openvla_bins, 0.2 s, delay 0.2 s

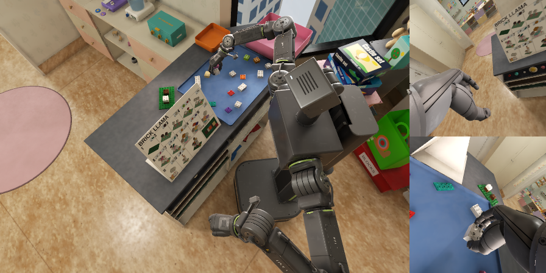R 67 -389 1400, 6 44 89, -90 40 -14, 26, tips 13 18 104, 20 57 105, 5 58 105, -8 35 48, -18 35 43. L 55 288 779, 6 44 89, 98 13 -13, 30, tips 13 -10 104, 12 -69 105, 5 -37 63, -8 -34 55, -17 -32 50. Base. Camera 1157, -6 -45 -89

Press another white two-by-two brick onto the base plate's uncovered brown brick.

84 140 123 130 136 142 36 128 128 128 128 128 128 128 128 128 128 128 128 128 128 128 128 128 128 128 128 128 96 128 128 128 128 128 128 128 128 128 128 128 128 128 128 128 128 128 128
